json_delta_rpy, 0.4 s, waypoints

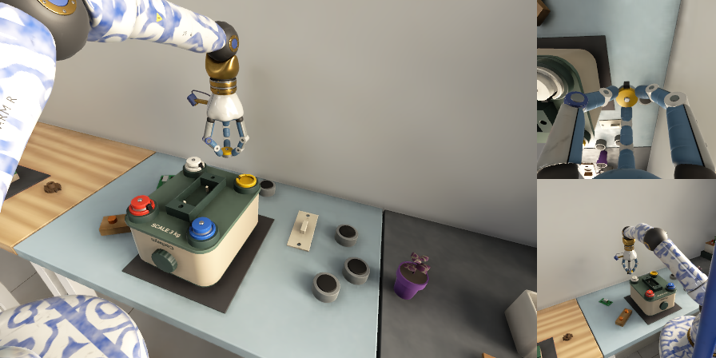R 625 129 152, 1 -1 -100, 93 -38 1, 27, tips 0 -21 146, 19 11 146, -18 10 146. Base. Camera 133 -267 495, 72 39 -57, 51 -86 5

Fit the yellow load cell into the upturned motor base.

{"arm": {"position": {"x": -47.9, "y": -61.2, "z": 44.5}, "rotation": {"roll": 0.1, "pitch": 0.0, "yaw": -0.5}, "grip": 0.08, "thumb": {"thumb_x": 0.0, "thumb_y": 7.7, "thumb_z": -3.2}, "index": {"index_x": -9.8, "index_y": -5.2, "index_z": -4.0}, "middle": {"middle_x": 9.0, "middle_y": -6.0, "middle_z": -5.1}}}
